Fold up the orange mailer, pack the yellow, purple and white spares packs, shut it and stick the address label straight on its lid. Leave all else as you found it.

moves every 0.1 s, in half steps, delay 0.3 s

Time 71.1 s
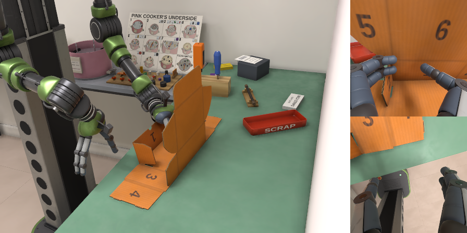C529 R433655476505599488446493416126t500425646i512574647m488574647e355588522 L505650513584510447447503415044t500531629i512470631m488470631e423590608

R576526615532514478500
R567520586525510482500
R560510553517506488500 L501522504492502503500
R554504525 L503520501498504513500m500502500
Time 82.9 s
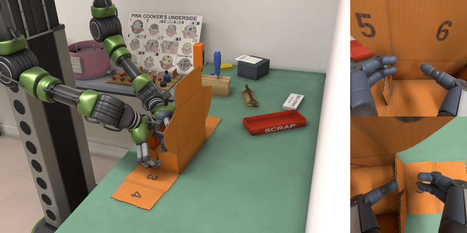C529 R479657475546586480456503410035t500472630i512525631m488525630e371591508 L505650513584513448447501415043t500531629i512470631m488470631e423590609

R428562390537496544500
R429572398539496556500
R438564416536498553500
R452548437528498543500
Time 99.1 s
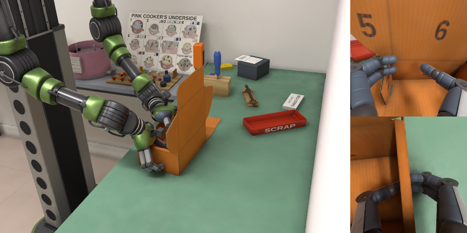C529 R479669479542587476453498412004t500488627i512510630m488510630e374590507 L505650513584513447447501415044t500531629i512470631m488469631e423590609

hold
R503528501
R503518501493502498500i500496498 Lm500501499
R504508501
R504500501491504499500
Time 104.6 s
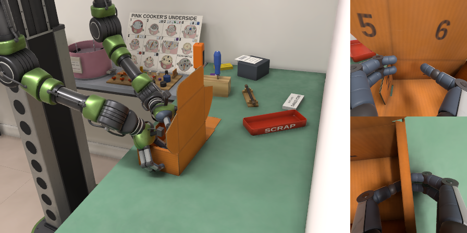C529 R479669479543587476453498412005t500489628i512510631m488511631e373591508 L505650513584513448447502415044t500531629i512470631m488470631e423590609

R503514501 Lm500501501
hold
hold
hold
L501522504490502489500m500500501
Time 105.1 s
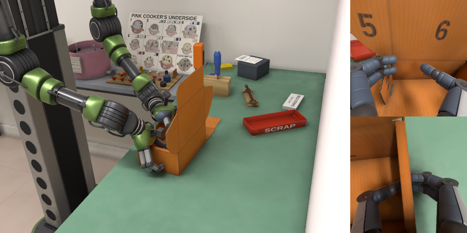C529 R479669479542587476453498412004t500489627i512510631m488511631e373591508 L505650513584513448447501415044t500531629i512470631m488470631e423590609

L501518504489502487500
L501518504489502487500
hold
hold
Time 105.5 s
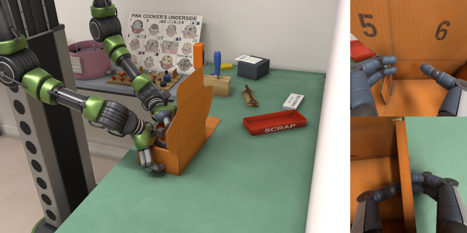C529 R479669479542587476453498412004t500489627i512510631m488511631e373591508 L505650513585512448448501415043t500531629i512470631m488470631e423590609

hold
R503522501 Lm500500499
R503530501
R501536502t500504497
R501542502i500494497
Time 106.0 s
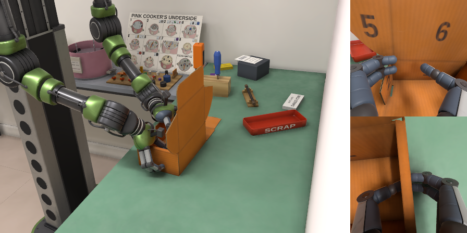C529 R479669479542587476453498412004t500489627i512510631m488511631e373591508 L505650513585512448448501415043t500531629i512470631m488470632e423590609

R501544502t500504498
Rm500494497
Lm500499500
hold
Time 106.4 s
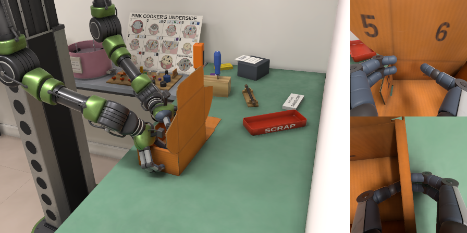C529 R479669479542588476453498412004t500489627i512510630m488510630e374591507 L504650514585512448448500415043t500531629i512470631m488470631e423590609

hold
hold
R501524502t500506497i500493497m500492496
R501508502t500512492i500488493m500488493
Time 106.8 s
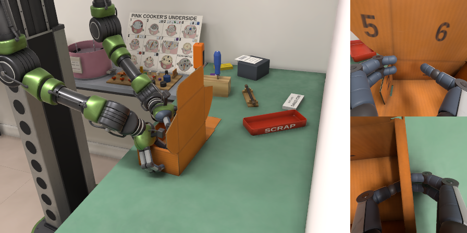C529 R479670479541588476453498412004t500489627i512510630m488511630e374591507 L505650514585512448448500415044t500531629i512470631m488470631e423590608

R503506501t500516488i500484491m500484490 Lm500500499
hold
Rt500516488i500484490m500483490
hold
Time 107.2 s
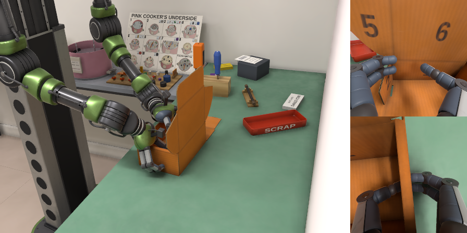C529 R479669479541588476453498412003t500490627i512510630m488510630e373591507 L505650513585512448448501415044t500531629i512470631m488470630e423591609

Ri500484490 L501520502m500501500
Lm500501501
R503516503
R503526503
R503534501
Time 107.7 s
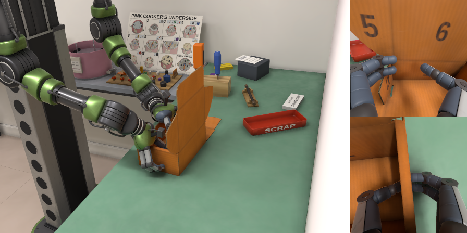C529 R479669479542588476453498412003t500490627i512510630m488510630e373591508 L505650513585512448448501415044t500531629i512470631m488470630e423590609

R501542502
R501544502
hold
hold
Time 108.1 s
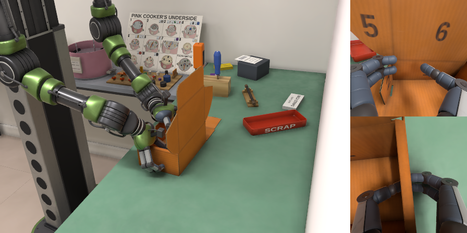C529 R479669479542588476453498412003t500490626i512510630m488510630e374591507 L505650513585512448448500415044t500531629i512470631m488470631e423590609

hold
Rt500515490i500485492m500485491
R501544504t500511493i500488494m500487493
Rt500508495i500491495m500490495
Rt500505498i500493497m500493497
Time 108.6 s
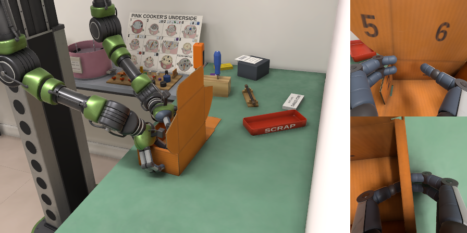C529 R479670479541588476453498412004t500490626i512510630m488510630e374591507 L505650514585512448448500415043t500531629i512470631m488470631e423590608

Rt500504498i500494497m500494497
R501544502t500503499i500495498
Rt500502500m500495498 Lm500500499
Rt500501500i500496499
Rm500496499
Rt500501500
R503544501496498495500
hold
Ri500497499
Rt500501500 Lm500499500
R503536501
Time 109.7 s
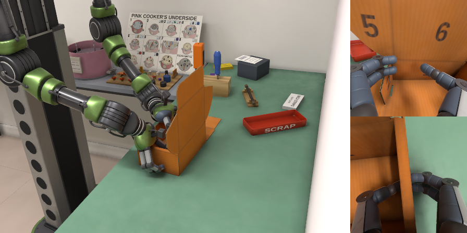C529 R479670479541588477453498412005t500488628i512511630m488511630e375591507 L505650514585512448448500415044t500531629i512470631m488470630e423590608

R503526501
R503514501 L503520501491504486500m500500501
R503502501 L502516499490504484500
R503498501 L503514501489504483500
R503498501 L503512501489504483500
L501514502488504483500
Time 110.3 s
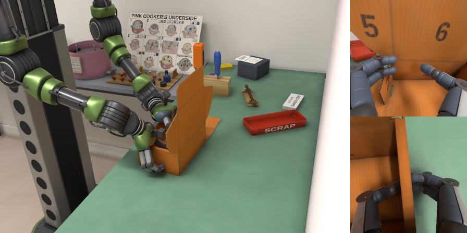C529 R479669479541588477454498411006t500488628i512511631m488511631e374591507 L505649513585511448448501415044t500531629i512470631m488470631e423591609

Rm500497498
Rt500501500i500497499 L499516503
Rt500501499
Lm500501499
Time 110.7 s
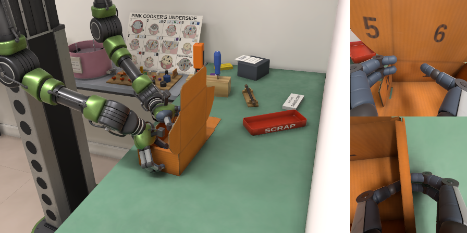C529 R479669479542587476454498411006t500488628i512511631m488511631e373591508 L505649513585509448448500415044t500531629i512470631m488470631e423591609

Rt500502499
Rt500503499i500496498m500496498
R501510502t500504498i500495497m500495497
R501518502
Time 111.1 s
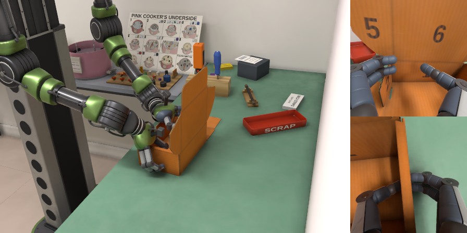C529 R479669479543587476454498411006t500487628i512511631m488511631e373591508 L505649513585509448448500415044t500531629i512470631m488470631e423590609

R501524502t500504498
R501530502i500495498m500495498
R501536502
R499542503
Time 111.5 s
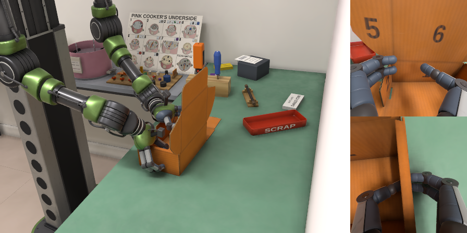C529 R479669479542587476454498411005t500488628i512510630m488510630e373591508 L505649513585509448448500415043t500531629i512470631m488470630e423590608

R499542503
hold
hold
Lm500499500
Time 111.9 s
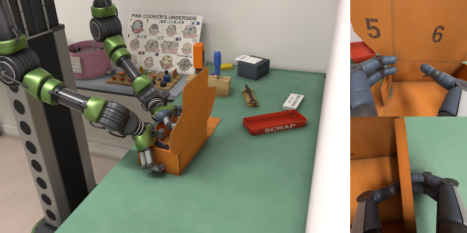C529 R479670479541588476453498412005t500489628i512510630m488510630e374590507 L505649513585508448448499415043t500531629i512470631m488470630e424590608

hold
Lm500499501
hold
hold
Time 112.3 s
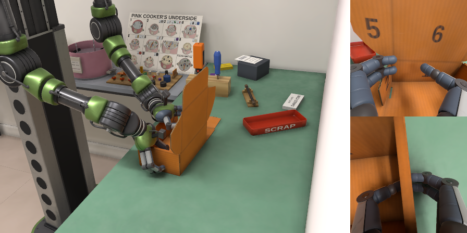C529 R479670479541588476453498412005t500488628i512510630m488510631e375591507 L505649513585508448448499415044t500531629i512470631m488470630e424590608

hold
R501518502499496492500t500504498i500494498m500494498 L499498496
R501502502501494491500t500505497i500493497m500493497 L496480495m500501500
R503504501t500506497 L493460492493504486500
R502510499501496491500 L492450490
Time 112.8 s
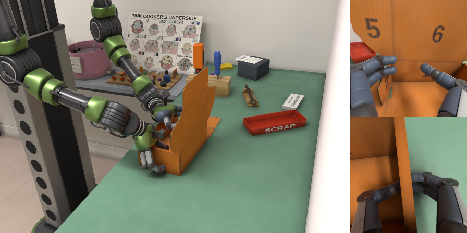C529 R479670479541588477453498412005t500488628i512510630m488510631e375591507 L505649514585508448448500415044t500531629i512470631m488469631e423590608

R500514500 L494460494
R498518501 L495476498
R498520501
hold
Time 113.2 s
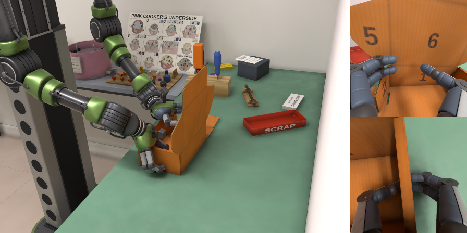C529 R480670479543588479455500411005t500489628i512510631m488510631e374591507 L504643512584503447447500416044t500531629i512470631m488470631e421590611

hold
hold
hold
hold
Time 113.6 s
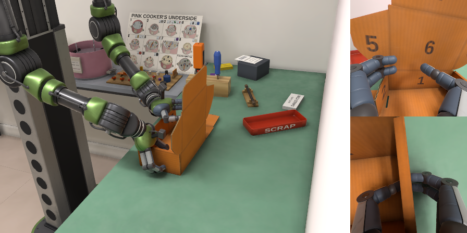C529 R480670479542588479455500411004t500488628i512510631m488510631e374591507 L503640512584501446446500416044t500531629i512470631m488470631e421590611

L501502496
hold
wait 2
L499502498
hold
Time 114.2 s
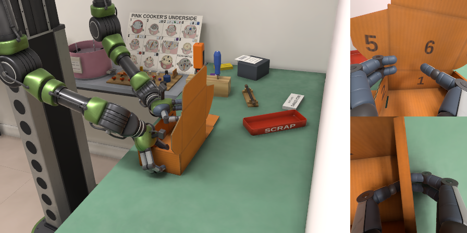C529 R480670479542588479455500411004t500488628i512510631m488510631e374591507 L503641512584501446446500416044t500531629i512470631m488470631e421590611

hold
Rt500507496i500493496m500492496 L496480508505498513500t500509509i500491509m500492508
Ri500492496 L490460520510496526500t500517517i500488515m500488515
R498520501496498495500 L483454542513492536500t500523514i500482513m500482513
L477460561515490537500i500481507m500480507
R498520501494500496500 L475468573516490539500t500511501i500485502
L474476580517490541500
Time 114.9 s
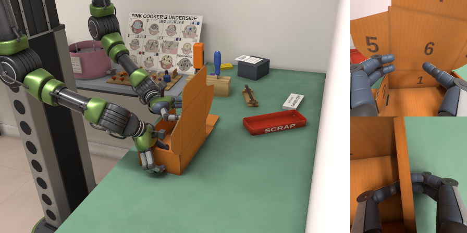C529 R480670479542588479455500410004t500489628i512510630m488510631e374591507 L502637513584511447447498415067t500544642i512459642m488459642e416589618

L471486589520490544500t500503500i500497500
L466496600523490547500
R498520501498498494500 L462512614530490555500
L459528628536488564500
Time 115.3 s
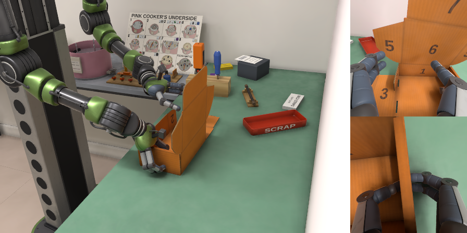C529 R480670479542588477455498411004t500489628i512510630m488510631e374591507 L497632526582534453452495412098t500558645i512443646m488443646e404584628

L461550629544488574500
L467570620549486578500
L480594597553486581500
L495612570553488583500
